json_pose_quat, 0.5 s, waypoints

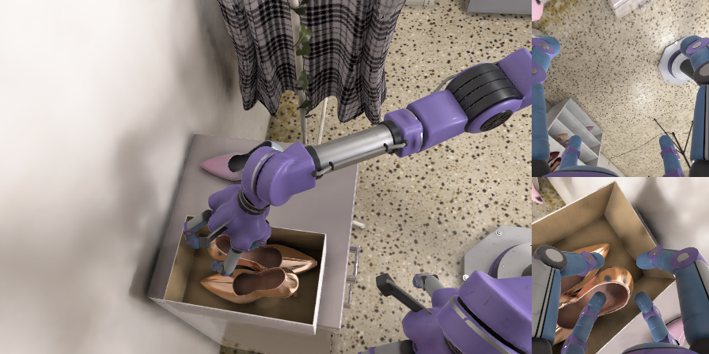R 929 -449 1030, 52 -15 -84, -45 -88 -13, 70, tips 0 -44 179, 43 0 179, 0 46 179, -45 0 178. L 736 -47 1192, 0 0 -100, -47 -88 0, 195, tips 0 110 179, 110 0 179, 0 -110 179, -110 0 179. Camera 917 -69 1949, -15 -44 -89, -84 53 -12
{"right": {"position": [0.929, -0.449, 1.030], "rotation": [0.005, 0.928, -0.242, 0.284], "gripper": 0.070, "thumb": [0.000, -0.044, 0.179], "index": [0.043, 0.000, 0.179], "middle": [0.000, 0.046, 0.179], "ring": [-0.045, 0.000, 0.178]}, "left": {"position": [0.736, -0.047, 1.192], "rotation": [0.000, -0.970, 0.242, 0.000], "gripper": 0.195, "thumb": [0.000, 0.110, 0.179], "index": [0.110, 0.000, 0.179], "middle": [0.000, -0.110, 0.179], "ring": [-0.110, 0.000, 0.179]}}

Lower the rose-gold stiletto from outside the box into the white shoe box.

{"right": {"position": [0.921, -0.446, 1.045], "rotation": [0.003, 0.928, -0.243, 0.281], "gripper": 0.068, "thumb": [0.000, -0.043, 0.179], "index": [0.044, 0.000, 0.178], "middle": [0.000, 0.044, 0.179], "ring": [-0.044, 0.000, 0.179]}, "left": {"position": [0.736, -0.046, 1.192]}}
